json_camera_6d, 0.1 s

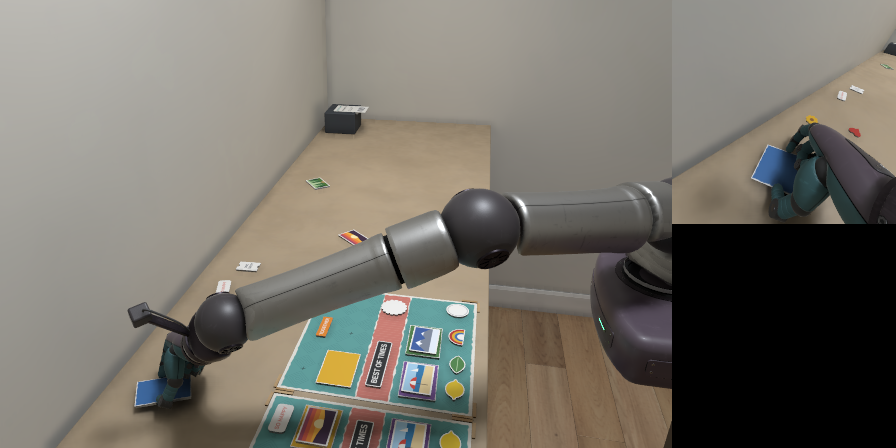R -275 259 935, -43 86 26, -23 -39 89, 31, tips 15 15 112, 15 79 113, 6 44 67, -10 41 59, -21 41 54. Base. Camera 1439, -2 -90 -45
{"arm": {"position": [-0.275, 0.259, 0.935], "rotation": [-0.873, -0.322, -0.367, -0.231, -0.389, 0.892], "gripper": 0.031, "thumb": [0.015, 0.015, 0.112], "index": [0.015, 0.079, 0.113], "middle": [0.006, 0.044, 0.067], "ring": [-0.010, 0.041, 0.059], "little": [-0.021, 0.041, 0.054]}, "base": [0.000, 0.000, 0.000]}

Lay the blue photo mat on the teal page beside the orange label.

{"arm": {"position": [-0.275, 0.259, 0.935], "rotation": [-0.873, -0.322, -0.366, -0.231, -0.389, 0.892], "gripper": 0.016, "thumb": [0.016, 0.020, 0.111], "index": [0.016, 0.074, 0.112], "middle": [0.006, 0.045, 0.063], "ring": [-0.011, 0.043, 0.057], "little": [-0.021, 0.041, 0.052]}, "base": [0.000, 0.000, 0.000]}
